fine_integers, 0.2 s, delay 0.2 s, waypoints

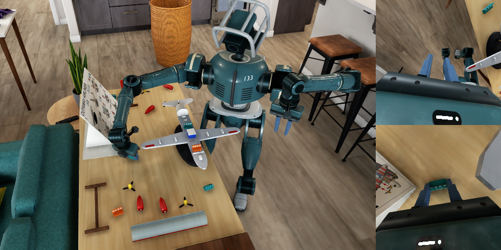R 459 -408 18, -37 5 -93, 13 99 0, 39. L 404 230 287, 1 0 -100, -26 -96 0, 29. Base. Camera 1389 122 1069, -74 -21 -64, -27 96 1
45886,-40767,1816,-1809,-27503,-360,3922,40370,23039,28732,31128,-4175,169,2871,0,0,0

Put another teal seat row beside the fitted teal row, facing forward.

45867,-40613,4882,-1815,-27541,-305,2822,40347,23034,28755,31159,-4046,140,2871,-37,11,0
